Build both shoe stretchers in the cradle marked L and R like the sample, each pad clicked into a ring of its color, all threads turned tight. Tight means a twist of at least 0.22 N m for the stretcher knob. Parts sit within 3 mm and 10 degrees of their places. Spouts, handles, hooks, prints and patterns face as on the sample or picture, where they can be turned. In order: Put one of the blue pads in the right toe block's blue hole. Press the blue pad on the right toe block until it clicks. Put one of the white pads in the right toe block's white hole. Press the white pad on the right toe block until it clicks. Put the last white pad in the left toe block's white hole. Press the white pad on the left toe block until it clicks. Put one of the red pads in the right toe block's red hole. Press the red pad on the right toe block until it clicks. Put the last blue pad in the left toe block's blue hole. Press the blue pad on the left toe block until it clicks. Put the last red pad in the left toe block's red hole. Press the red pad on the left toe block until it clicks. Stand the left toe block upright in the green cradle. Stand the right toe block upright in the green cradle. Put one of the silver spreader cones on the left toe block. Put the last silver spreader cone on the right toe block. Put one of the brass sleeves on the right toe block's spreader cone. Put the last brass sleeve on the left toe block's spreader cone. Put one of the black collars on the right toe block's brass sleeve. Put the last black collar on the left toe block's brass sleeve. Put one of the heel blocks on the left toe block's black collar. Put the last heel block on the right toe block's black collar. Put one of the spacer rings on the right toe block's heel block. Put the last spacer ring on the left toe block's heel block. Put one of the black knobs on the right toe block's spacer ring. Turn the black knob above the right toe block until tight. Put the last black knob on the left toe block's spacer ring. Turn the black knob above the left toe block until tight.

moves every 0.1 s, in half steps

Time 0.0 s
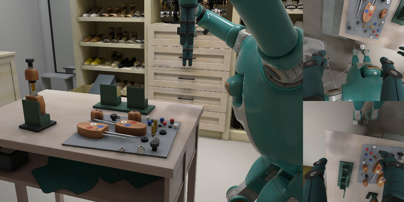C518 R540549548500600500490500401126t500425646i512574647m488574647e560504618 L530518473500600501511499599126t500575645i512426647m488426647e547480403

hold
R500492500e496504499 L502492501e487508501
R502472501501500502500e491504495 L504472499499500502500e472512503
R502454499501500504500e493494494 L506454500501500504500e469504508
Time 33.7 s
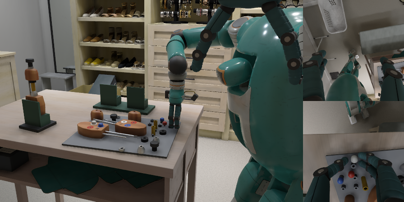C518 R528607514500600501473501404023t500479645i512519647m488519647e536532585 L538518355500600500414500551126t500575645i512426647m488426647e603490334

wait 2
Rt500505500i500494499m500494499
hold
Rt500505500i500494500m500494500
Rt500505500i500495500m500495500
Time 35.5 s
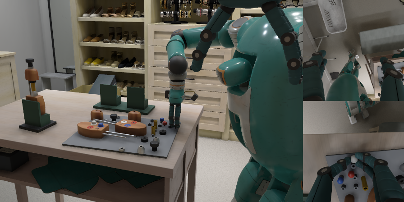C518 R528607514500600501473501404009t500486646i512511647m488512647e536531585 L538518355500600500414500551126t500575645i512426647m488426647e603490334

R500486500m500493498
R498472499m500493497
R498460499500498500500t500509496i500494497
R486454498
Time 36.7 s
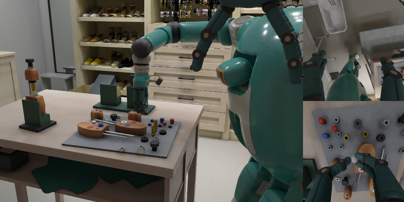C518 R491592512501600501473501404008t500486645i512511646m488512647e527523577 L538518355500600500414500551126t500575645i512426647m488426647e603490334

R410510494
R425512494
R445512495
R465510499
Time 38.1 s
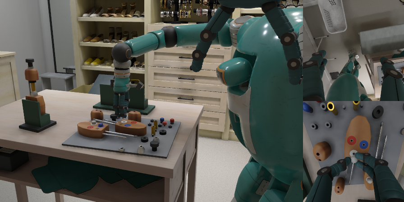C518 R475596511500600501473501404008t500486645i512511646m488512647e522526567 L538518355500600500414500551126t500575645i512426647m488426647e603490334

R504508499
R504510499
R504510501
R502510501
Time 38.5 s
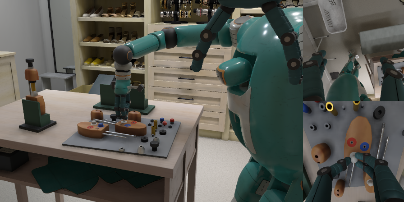C518 R476598511500600501473501404008t500486645i512511646m488512647e522527568 L538518355500600500414500551126t500575645i512426647m488426647e603490334

R500510500
R500510500
R500510500
hold
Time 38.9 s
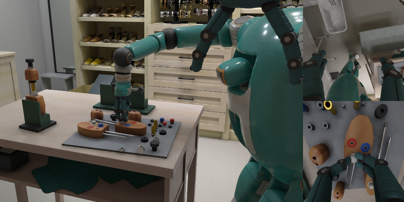C518 R476600511500600501473501404008t500486645i512511646m488512647e522529567 L538518355500600500414500551126t500575645i512426647m488426647e603490334

hold
hold
R500500500500504500500t500505498i500497499m500496498
Rt500501500i500499500m500499500
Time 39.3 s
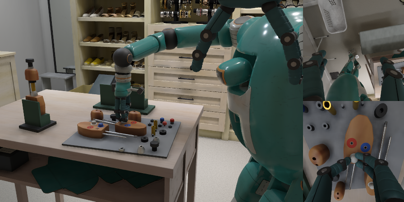C518 R476600511500600501472501404009t500486645i512512646m488512646e522529567 L538518355500600500414500551126t500575645i512426647m488426647e603490334

R500500500500502500500t500499500i500502500m500502500
Rt500497500i500503500m500503500
R501492498t500496500i500504500m500504500
R499484498500496500500i500504500m500504500
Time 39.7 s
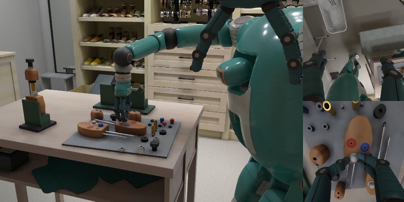C518 R476599511500600501472501404016t500482646i512515646m488515647e522528567 L538518355500600500414500551126t500575645i512426647m488426647e603490334

R497480495t500498500m500504500
R497484489i500502500
R495490482i500502500
R494496478
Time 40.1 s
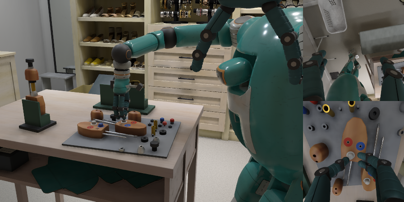C518 R475596508500600501473501404020t500481646i512518646m488518647e521527566 L538518355500600500414500551126t500575645i512426647m488426647e603490334

R496504484t500499500
R498512491
R499516498e497500495
R499516502
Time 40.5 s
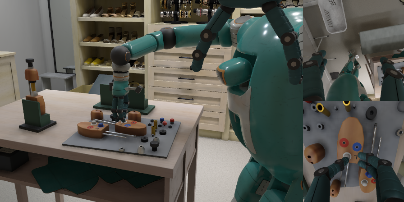C518 R475598506500600502473501404021t500480645i512518646m488518647e520528563 L538518355500600500414500551126t500575645i512426647m488426647e603490334

R501520504
R501526504
R499526502t500501500
R499526502t500500501
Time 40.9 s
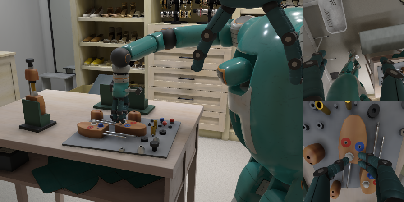C518 R475599507500600502473502404020t500481644i512518646m488518647e520528563 L538518355500600500414500551126t500575645i512426647m488426647e603490334

hold
Rt500499502
R501522498t500498503
hold
R501520498t500496503i500501500m500501500
R501512498t500496503
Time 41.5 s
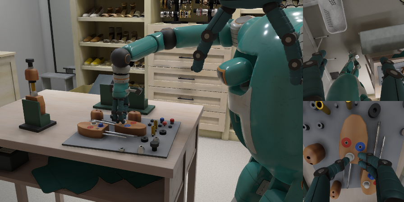C518 R475600507500600503473502404020t500482644i512518646m488519647e520528563 L538519355500600500414500551126t500575645i512426647m488426647e602490334

R501500496t500495503
R503480497498496499500t500495503
R508464500498490499500
R526458509498482499500t500499500
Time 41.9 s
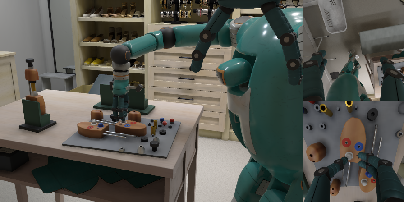C518 R475597506500600502475502403025t500477647i512519646m488519647e520526564 L537519355500600500414500551126t500575645i512426647m488426647e603490334

R549466520500474500500t500502499
R563482528500470500500t500503498
R568496531500468500500
R572504532501466498500t500501499
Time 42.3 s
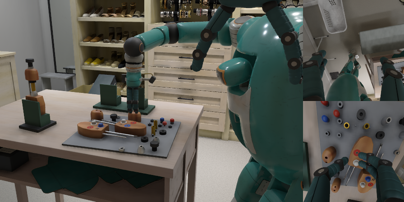C518 R488590512499600502498502400023t500479646i512519646m488519647e526523574 L538518355500600500414500551126t500575645i512426647m488426647e603490334

R572508532501464498500e535488547
R573512530501466498500e535488545
R573516530499466498500e538492544
R572518532499466498500
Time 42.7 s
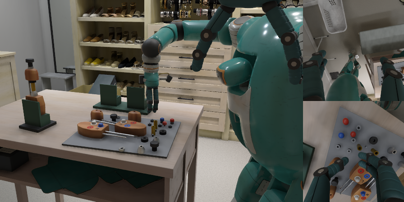C518 R504592518500600501525501403023t500479645i512519646m488519647e534520584 L538518355500600500414500551126t500575645i512426647m488426647e603490334

R570518532500466500500
R568520531501466498500
R563522528501468498500
R548520521500476500500
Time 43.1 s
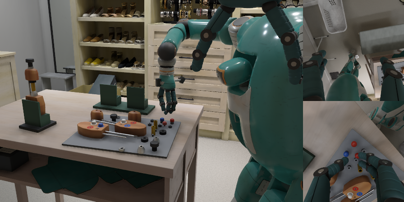C518 R520596525500600501549501413023t500479645i512519646m488519647e543520592 L538518355500600500414500551126t500575645i512426647m488426647e603490334

R534516513500484500500
R519510507501490498500
R507506504
R501502502
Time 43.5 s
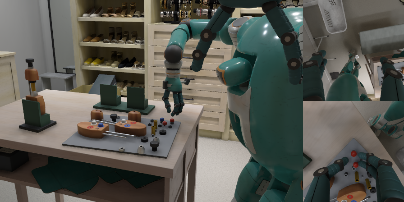C518 R524599527500600501556501417023t500479645i512519646m488519647e546520594 L538518355500600500414500551126t500575645i512426647m488426647e603490334

R502500501500500500500
hold
R500502500
hold
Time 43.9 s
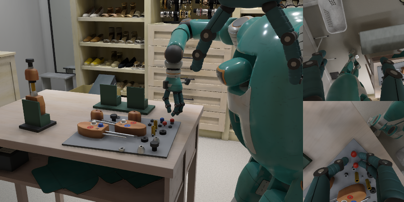C518 R525599527500600501556501417023t500479645i512519646m488519647e546520595 L538518355500600500414500551126t500575645i512426647m488426647e603490334

hold
hold
R500510500
R499520502500498500500
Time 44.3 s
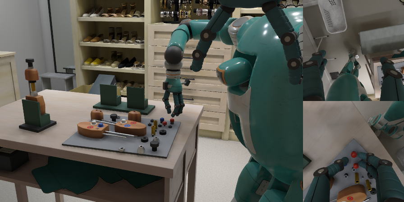C518 R525600527500600501556501417023t500479645i512519646m488519647e546520594 L538518355500600500414500551126t500575645i512426647m488426647e603490334

R499528502
R500530500
R500524500
R500518500
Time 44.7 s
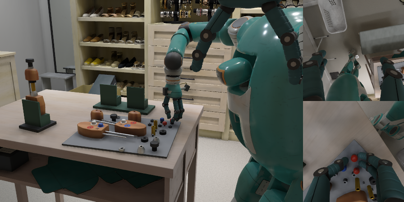C518 R525606527500600501557501418023t500479645i512519646m488519647e545524594 L538518355500600500414500551126t500575645i512426647m488426647e603490334

hold
hold
hold
Rt500505500i500495500m500495500
hold
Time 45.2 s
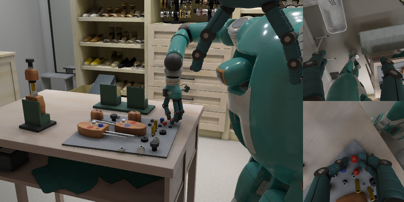C518 R525607527500600501557501418019t500482645i512517646m488517647e545524594 L538518355500600500414500551126t500575645i512426647m488426647e603490334

Rm500495500
Rt500505500i500495500m500494500
Rt500505500i500495500m500495500
Rt500499500i500495500m500494500
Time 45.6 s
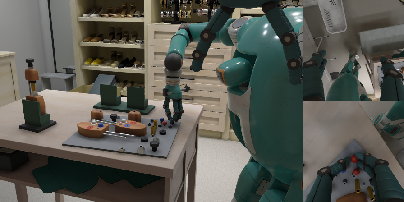C518 R525607527500600501557501418010t500485646i512513647m488513647e545524594 L538518355500600500414500551126t500575645i512426647m488426647e603490334

Rt500502499i500499499m500497499
Rt500506497i500497498m500495497
Rt500511496i500496498m500494497
Rt500511496i500494498m500493497
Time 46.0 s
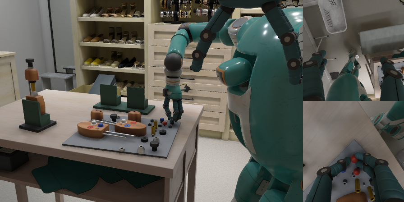C518 R525607527500600501557501418009t500486645i512512646m488512647e545524594 L538518355500600500414500551126t500575645i512426647m488426647e603490334

hold
hold
R500490500
R500478500502500501500
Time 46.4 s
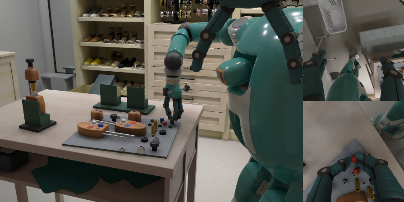C518 R525605527500600501557501418008t500487645i512512646m488512647e545524594 L538518355500600500414500551126t500575645i512426647m488426647e603490334

R498462499
R493450496
R472444488
R450446480
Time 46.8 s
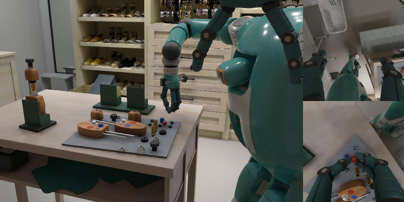C518 R522596526500600502557502418008t500487645i512512646m488512647e544519593 L538518355500600500414500551126t500575645i512426647m488426647e603490334

R431454471e462484471
R420464468e455490461
R413474464
R411480463
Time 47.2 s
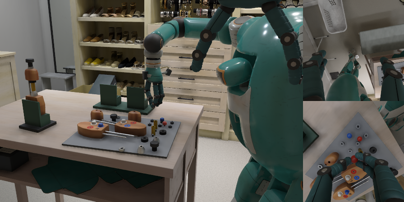C518 R505587519500600502557501418008t500487645i512512646m488512647e535517585 L538518355500600500414500551126t500575645i512426647m488426647e603490334

R411484463
R409488463
R409494463
R408498464
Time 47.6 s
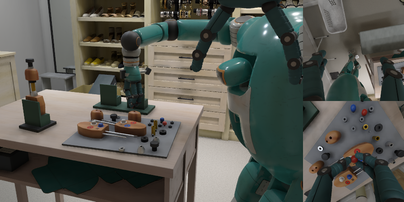C518 R482585510501600502557501418008t500487645i512512646m488512647e524519572 L538518355500600500414500551126t500575645i512426647m488426647e603490334

R408502464
R407506462e465504424
R409512463
R410518465
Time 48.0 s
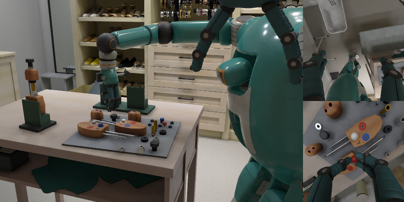C518 R462587503501600502557501418008t500487645i512512646m488512647e516521555 L538518355500600500414500551126t500575645i512426647m488426647e603490334

R416528467
R423532471499502504500
R440530477
R459524485
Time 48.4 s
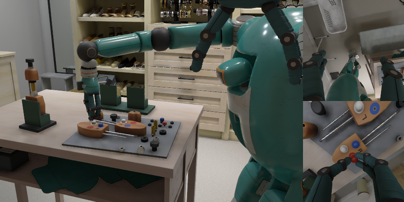C518 R447593497501600502556501417008t500487645i512512646m488512647e512526534 L538518355500600500414500551126t500575645i512426647m488426647e603490334

R477516494
R488510497
hold
R498502499
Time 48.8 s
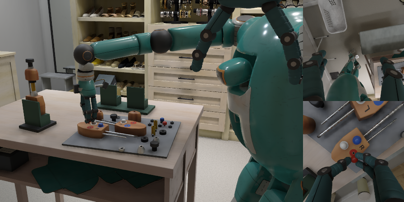C518 R445595496500600502556502417008t500487645i512512646m488512647e512527527 L538518355500600500414500551126t500575645i512426647m488426647e603490334

hold
hold
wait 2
R499504502
R501506502
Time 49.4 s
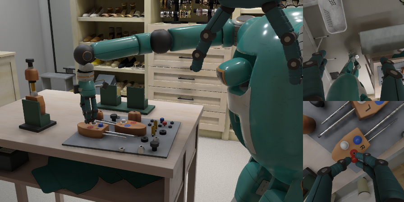C518 R445596497500600502556502417008t500487645i512512646m488512647e512527527 L538518355500600500414500551126t500575645i512426647m488426647e603490334

R503508503
R503508505500498500500
R503510503
R501510502
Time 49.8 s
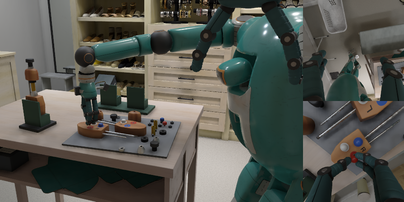C518 R445597497500600502557502418008t500487645i512512646m488512647e512528528 L538518355500600500414500551126t500575645i512426647m488426647e603490334

R500510500
R500508500
R500508500
R500508500
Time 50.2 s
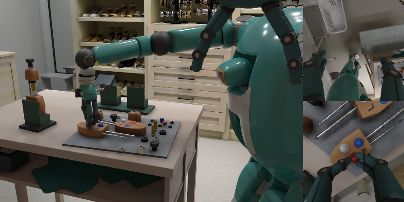C518 R445599497500600502557502418008t500487645i512512646m488512647e512529528 L538518355500600500414500551126t500575645i512426647m488426647e603490334

R500508500
R500506500
hold
hold
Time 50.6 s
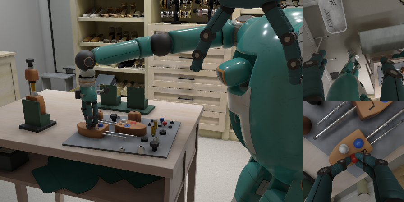C518 R445600497500600502557502418008t500487645i512512646m488512647e512530528 L538518355500600500414500551126t500575645i512426647m488426647e603490334

hold
R500500500501502498500t500505498i500497498m500496498
R500500500501504498500t500501500i500499500m500499500
R500500500500504500500t500499500i500501500m500501500
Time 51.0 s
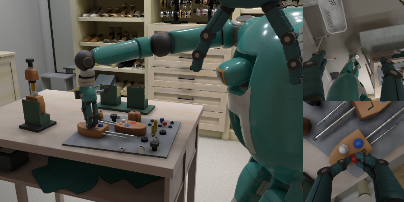C518 R446600497501600502556501417009t500486645i512512646m488513647e512530527 L538518355500600500414500551126t500575645i512426647m488426647e603490334

R500498500t500497500i500503500m500503500
R500492500500498500500t500496500i500504500m500504500
R500484500500496500500t500496500i500504500m500504500
R503480497t500498500i500503500m500504500
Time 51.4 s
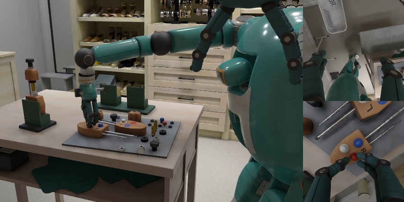C518 R445599497501600502556501417017t500482646i512516646m488516647e512529528 L538518355500600500414500551126t500575645i512426647m488426647e603490334

R506482493t500499500i500502500
R509488488
R511496482t500499500i500501500
R511502484
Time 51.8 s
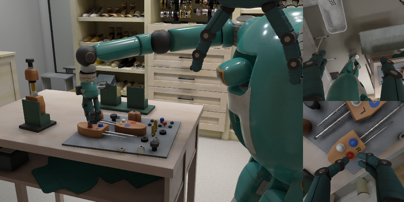C518 R447596495500600502556501417020t500481646i512518646m488519647e512528529 L538518355500600500414500551126t500575645i512426647m488426647e603490334

R509508490
R503512497
R500514500
R498516499
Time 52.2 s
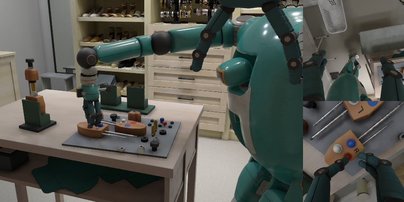C518 R448598494500600502556502417021t500480645i512518646m488519647e512529529 L538518355500600500414500551126t500575645i512426647m488426647e603490334

R498520499
R500522500
R500524500
R500528500
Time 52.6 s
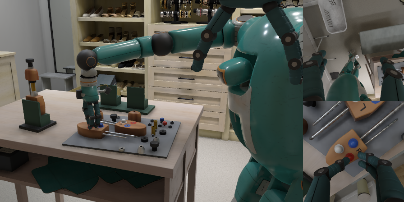C518 R447600494499600503556503417018t500483644i512518646m488519647e512530528 L538518355500600500414500551126t500575645i512426647m488426647e603490334

R501530498
Rt500496503
R503528497t500495504
R503526497497498497500t500494504
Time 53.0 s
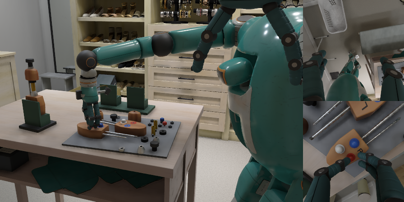C518 R447600495499600503556503417017t500484643i512518646m488519647e512530527 L538519355500600500414500551126t500575645i512426647m488426647e603490334

Rt500493505
R505526495t500492505
Rt500491505
Rt500491505
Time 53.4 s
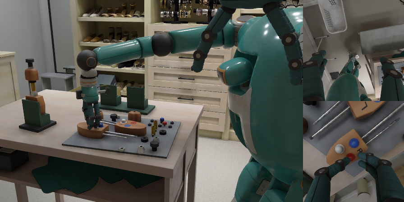C518 R447600494499600503556503417018t500483644i512518646m488519647e512530528 L538519355500600500414500551126t500575645i512426647m488426647e602490334

R503528497t500490505
R503532497t500490505
R502534499t500490505
R502538499t500489505
